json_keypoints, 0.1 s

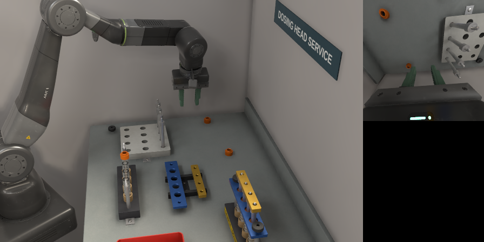R 606 -168 132, 13 20 -97, -82 57 0, 39. Camera -255 -1082 809, 58 64 -51, 73 -68 -2
{"arm": {"points": [591.0, -191.6, 248.8, 630.8, -184.8, 132.0, 582.2, -151.5, 132.3]}}

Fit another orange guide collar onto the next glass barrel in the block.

{"arm": {"points": [638.4, -183.5, 225.5, 679.3, -175.7, 109.2, 630.7, -142.5, 109.2]}}
